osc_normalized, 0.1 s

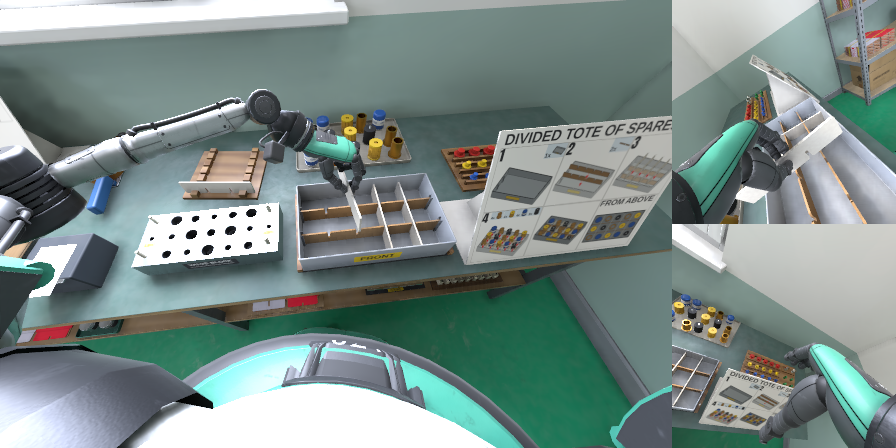R 418 -310 527, 0 0 -100, 100 0 0, 96, tips 15 -12 123, 21 106 124, 4 106 125, -13 107 122, -28 104 102. L 437 39 140, -10 -22 -97, -25 95 -19, 0, tips 16 -43 121, 21 -58 124, 4 -56 123, -10 -40 66, -21 -39 60. Base. Head 8 53. Camera 109 11 520, 52 9 -85, 14 -99 -1

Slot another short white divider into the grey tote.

[0.000, 0.000, 0.000, 0.000, 0.000, 0.000, -1.00, 0.000, 0.000, 0.000, 0.000, 0.000, 0.000, 0.000, 0.000, 0.000, 0.000, 0.000, 0.000, 0.000, 0.000, 0.000, -0.026, -0.036, -0.022, -0.005, 0.010, -0.049, 1.00, 0.000, 0.000, 0.000, 0.000, 0.000, 0.000, 0.000, 0.000, 0.000, 0.000, 0.000, 0.000, 0.000, 0.000, 0.000, 0.000, 0.000, 0.000, 0.000, 0.000]
